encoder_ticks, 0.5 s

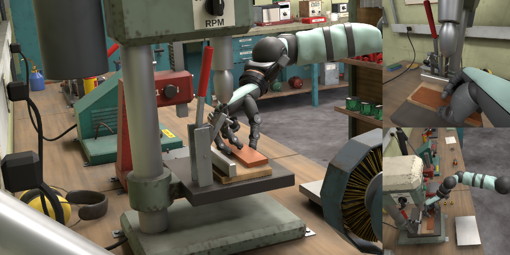R joints 27 40 52 -62 -39 46, 656 -70 1049, 9 54 -83, 99 0 10, 23, tips 15 25 124, 21 54 121, 5 74 126, -12 43 56, -28 40 51. Torso joints 443. Base. Camera 1039 843 1361, -28 -92 -26, -95 31 -8
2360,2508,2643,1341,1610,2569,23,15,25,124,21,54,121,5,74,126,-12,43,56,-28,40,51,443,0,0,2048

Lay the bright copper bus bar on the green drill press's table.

2362,2511,2632,1335,1620,2569,35,14,20,124,22,68,124,5,72,125,-12,42,56,-28,40,51,443,0,0,2048
